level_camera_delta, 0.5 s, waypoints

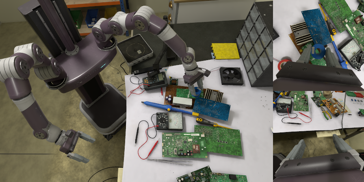R -304 865 197, 73 63 -26, -7 -30 -95, 94. L 252 908 519, 30 87 -38, -79 0 -62, 48. Camera 1777, -8 86 50, 100 9 0

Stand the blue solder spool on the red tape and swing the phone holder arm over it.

R500500500 L540504635501480500490
